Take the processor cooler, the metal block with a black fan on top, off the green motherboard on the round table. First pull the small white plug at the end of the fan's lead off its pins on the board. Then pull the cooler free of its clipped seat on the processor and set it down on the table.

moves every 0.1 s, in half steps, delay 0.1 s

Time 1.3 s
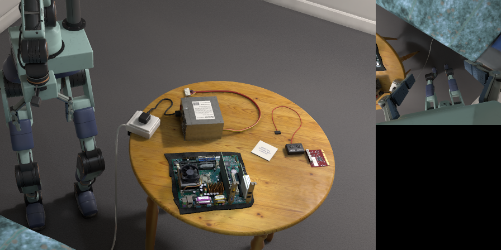C545 R414822564501600500406501465138e400707638

hold
R504500500500498500500
R511500498500494500500
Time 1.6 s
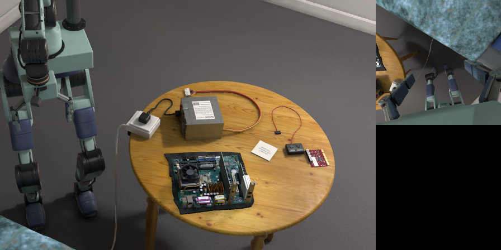C545 R415822564501600500407501464138e400707638

R522500498500484500500
R538500498500476500500
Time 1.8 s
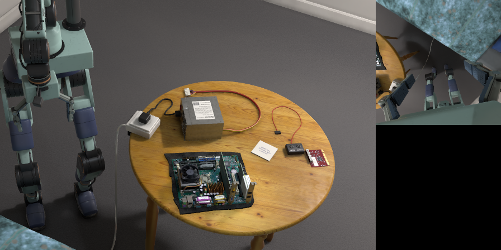C545 R416822564501600500408501462138e401707638

R555502495500466500500
R570506493500456500500
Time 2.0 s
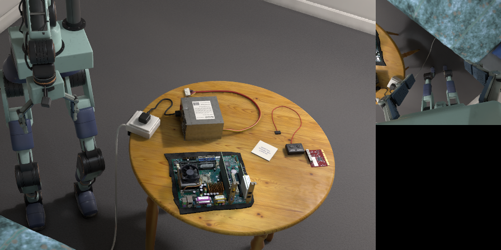C545 R421822564501600500412501452138e401708637

R586512492500446500500
R601516493500436500460
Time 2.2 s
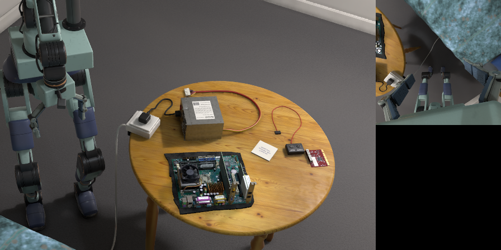C545 R431823563500600501426501433138e405710633

R614524492500426500460
R625532490499418498460
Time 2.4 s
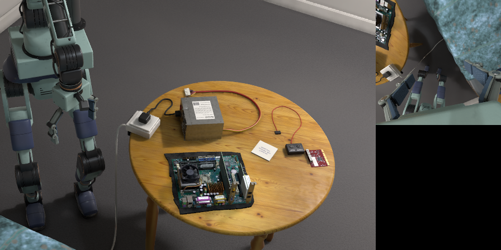C545 R443826562500600501447501415130e409712629

R632540490499412498460
R634548489499408498460
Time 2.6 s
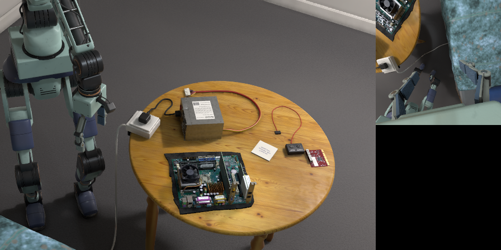C545 R454829561500600501470501405111e411714626

R634552489499408498460
R631554489499410498460
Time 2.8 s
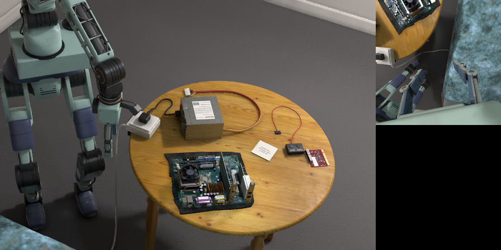C545 R468834560499600501504501400082e417720619

R632556490499408498460
R629556490499410498460
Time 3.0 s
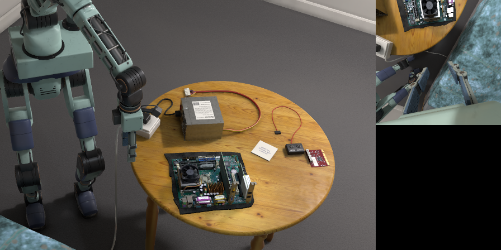C545 R487842559499600501546502411045e428733609

R624556488498410497471
R618558490498410497500
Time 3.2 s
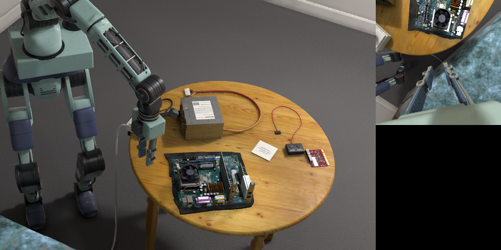C545 R500847558499600501573501432017e435744604

R602556490497416499500
R589552493497422499500
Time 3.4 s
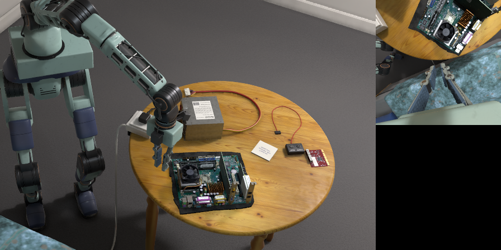C545 R509852557499600501588501452016e439749603

R570546493499434498500
R555542495499442498500
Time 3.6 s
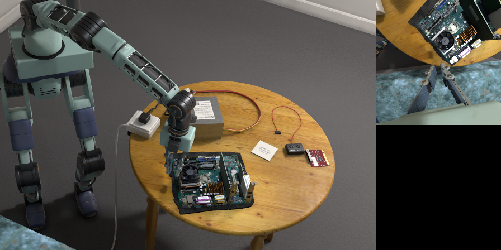C545 R518857557499600501597501478016e446761602

R539534495499454498500
R526526496499464498500
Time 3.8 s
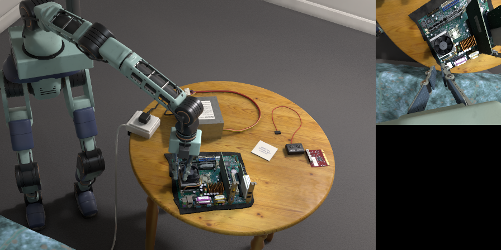C545 R523862556499600501600501498016e452770602

R514518496499474498500
R506512499497484499500
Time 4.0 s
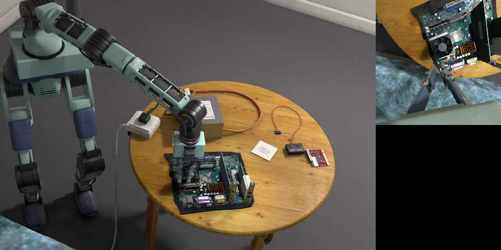C545 R525864556499600501599501510016e454776603

R502504499497490499500
R500500500
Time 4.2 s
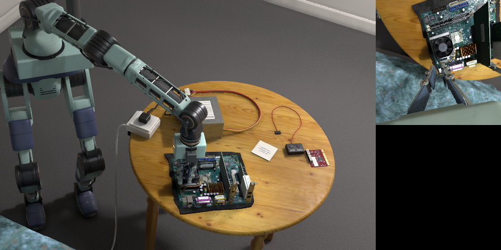C545 R526866556499600500599501515016e455777603

hold
hold
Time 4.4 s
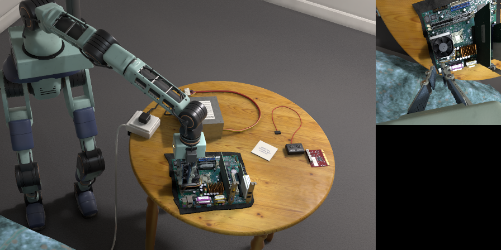C545 R526865556500600500599500516016e455776603

R500502500
R500506500
R500514500
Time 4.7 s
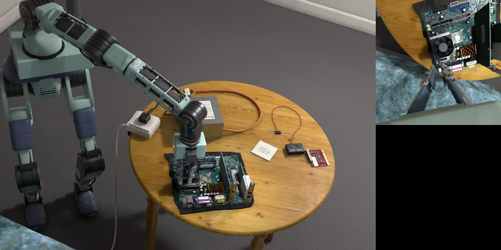C545 R526866556500600500599500516016e455777603

R502526499
R502538499
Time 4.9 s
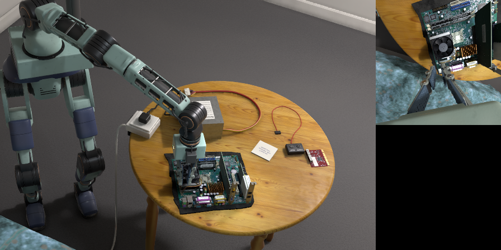C545 R526867556500600500599500516016e455777603

R500546500
R500548500
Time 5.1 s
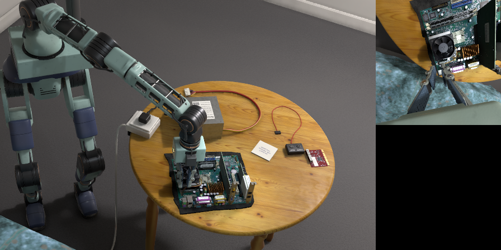C545 R526872556500600500599500516016e456782603

R500546500
R501542502
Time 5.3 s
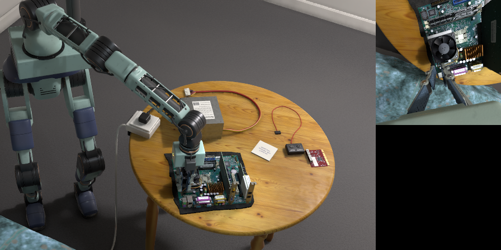C545 R526876556500600500599500516016e456783603

R499530503
R499520503
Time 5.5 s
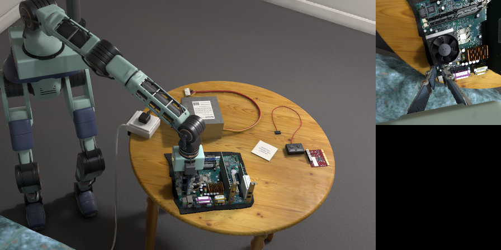C545 R526881556500600500599500516016e457787603

R498510501
hold
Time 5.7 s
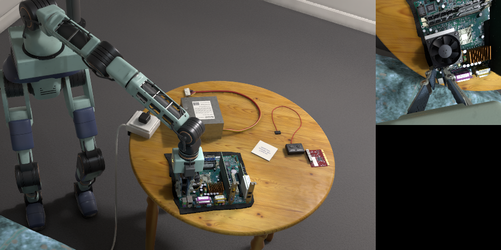C545 R526883556500600500599500516016e457788603

hold
hold
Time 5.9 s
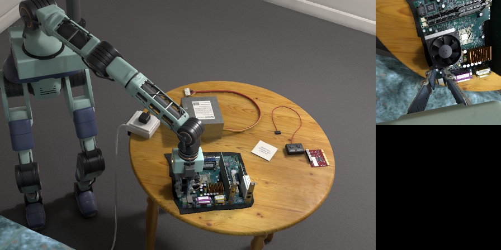C545 R526883556500600500599500516016e457787603

R500504500500500500483
hold
hold
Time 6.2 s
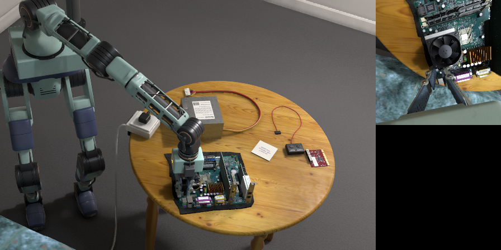C545 R526883556500600499599500516014e457787603

hold
hold
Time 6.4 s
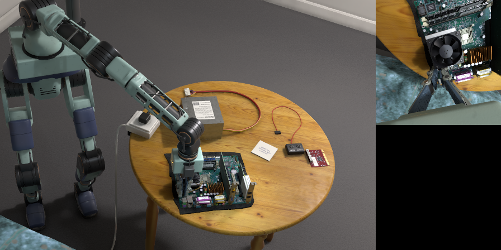C545 R526883556500600500599500516007e456787603

hold
hold
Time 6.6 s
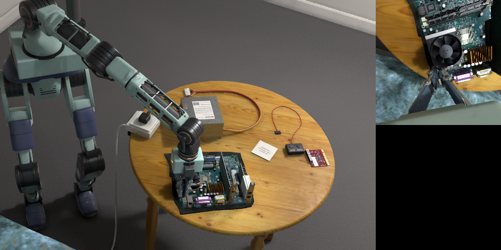C545 R526883556500600499599500516007e457787603

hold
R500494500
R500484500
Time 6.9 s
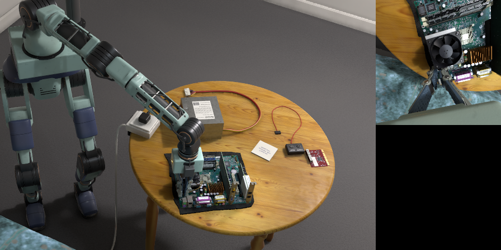C545 R526883556500600499599500516007e457787603

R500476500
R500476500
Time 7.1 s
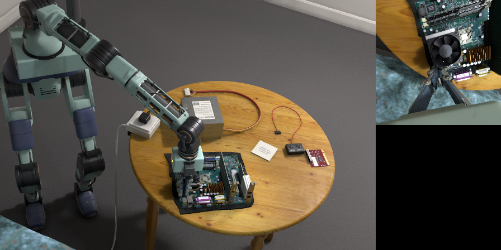C545 R526880556500600499599500516007e456785603

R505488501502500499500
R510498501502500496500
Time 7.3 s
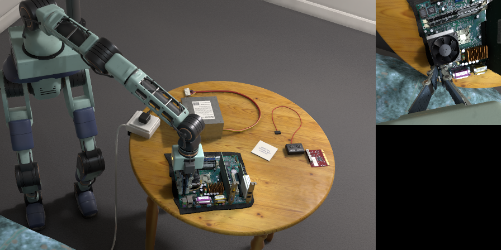C545 R526879556500600500599500516008e456784603

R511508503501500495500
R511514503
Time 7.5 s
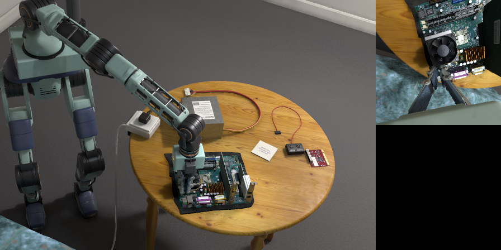C545 R527879556502600500599498516008e456785603

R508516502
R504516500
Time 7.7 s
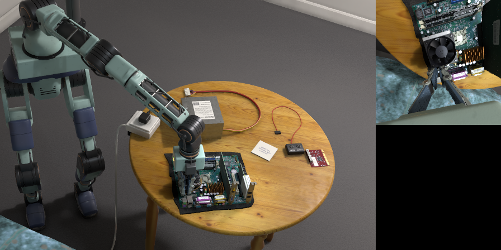C545 R529881557503600501599497516008e457787603

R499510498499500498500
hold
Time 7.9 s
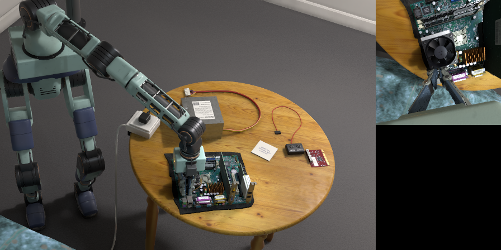C545 R529883557503600500599497516008e456787603

R500498500
hold
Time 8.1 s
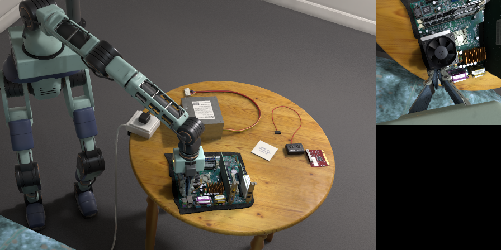C545 R528882556504600500599497516002e456787603

hold
hold
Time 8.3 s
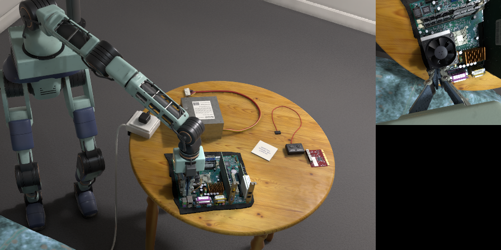C545 R529882557503600500599497516001e456787603

hold
R500500500500500500515
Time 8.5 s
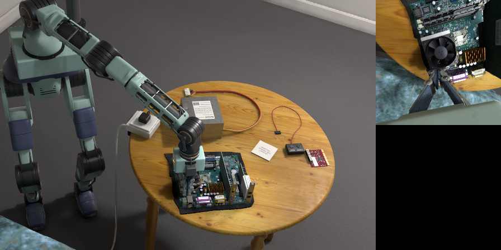C545 R529882557503600500599497516001e456787603

hold
hold
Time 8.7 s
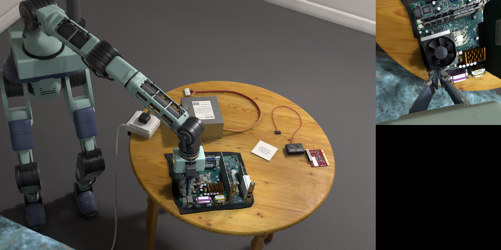C545 R529882557503600500599497516010e456787603

hold
R500496500
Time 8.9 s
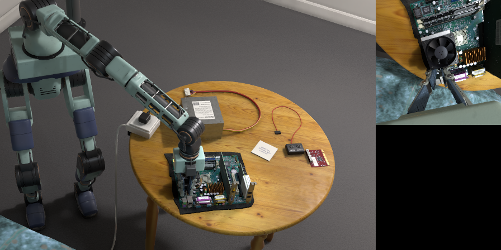C545 R528882557503600500599497516016e456787603

R502482499
R502464499
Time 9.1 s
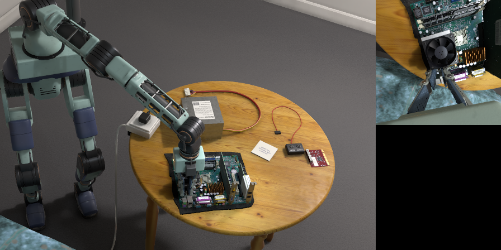C545 R529881556503600500599497516016e456786603

R500442500
R498430501500502500500
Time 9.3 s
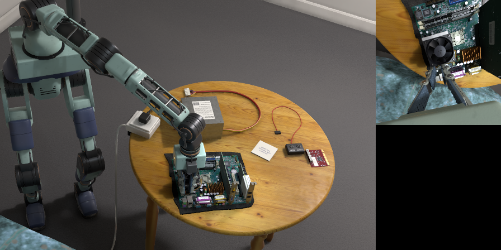C545 R529875557504600500599497516016e455781603

R503438505499512498500
R508458514498526497500
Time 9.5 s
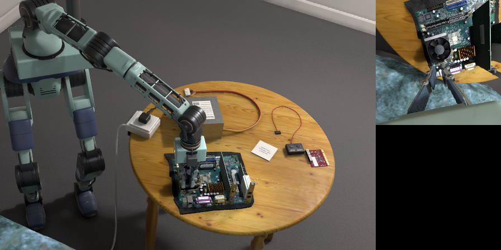C545 R529868557504600499599496512016e454776603

R517480527494548494500
R523492538491570489500
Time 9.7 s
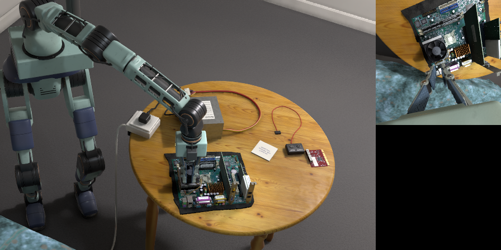C545 R530865559506600496600494495016e454770604

R527500549490590483500
R529500552490602476500
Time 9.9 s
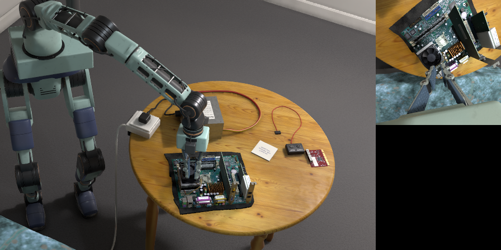C545 R532865563508599492596490473016e454766606

R532500558491606470500
R531500556495604468500
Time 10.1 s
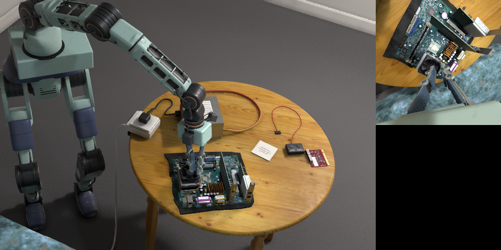C545 R536865569513598483577479439016e456758612

R527502549498592469500
R524502539499576471500
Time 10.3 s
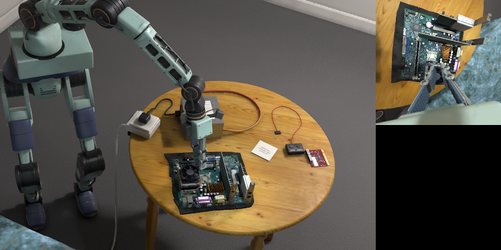C545 R540866576518595474539469413016e461751624

R517504527501554478500
R510504517502534487500
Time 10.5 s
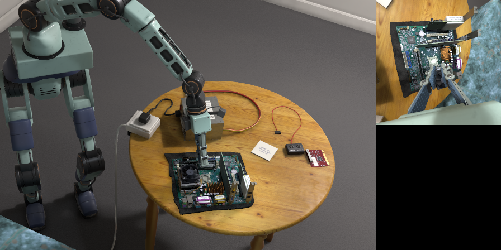C545 R542866579520593470517467407016e464749631

hold
R501500502499504498500
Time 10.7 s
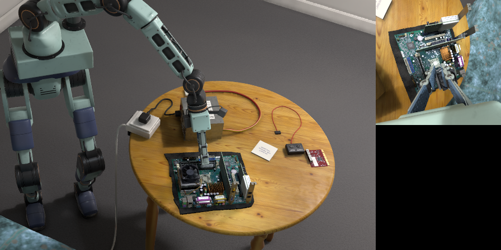C545 R542866580520593469510467406016e465749632

R500500500
hold
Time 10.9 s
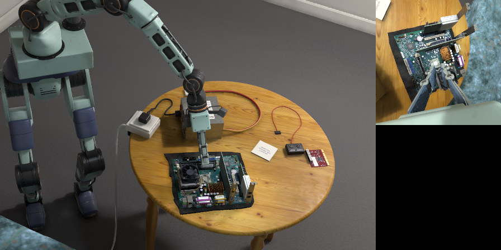C545 R542866580520593469509466406016e465749633

R500502500
R501510497
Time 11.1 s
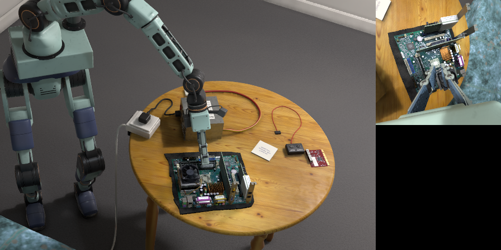C545 R542866580520593469509466406016e465749633

R500520493
R502536487
